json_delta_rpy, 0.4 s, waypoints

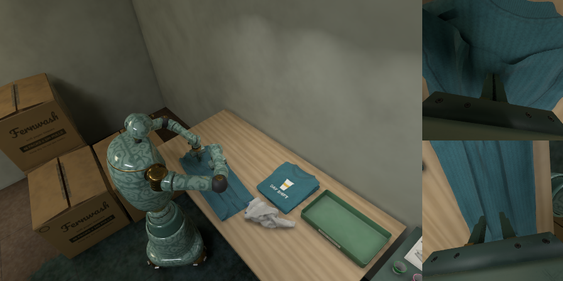R 436 -174 140, -1 1 -100, -100 6 1, 30. L 424 118 20, -1 1 -100, 100 -6 -1, 3. Base. Camera -13 -1184 1428, 30 68 -67, 85 -51 -14

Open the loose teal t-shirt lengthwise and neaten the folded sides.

{"right": {"position": {"x": 0.1, "y": 0.0, "z": -0.1}}, "left": {"position": {"x": -9.7, "y": -0.1, "z": 33.8}, "rotation": {"roll": 0.0, "pitch": -0.1, "yaw": 0.0}, "grip": 0.04}, "base": {"forward": 0.1, "left": 0.1, "turn_left": 0.0}}
